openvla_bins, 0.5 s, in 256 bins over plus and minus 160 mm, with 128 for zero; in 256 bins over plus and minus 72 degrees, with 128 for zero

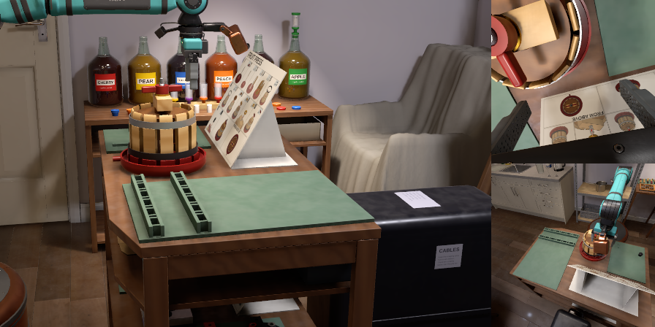R -151 -230 1964, -2 95 30, -18 -29 94, 110. Camera 594, 1 -95 -30

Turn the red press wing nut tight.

75 140 84 128 128 128 133
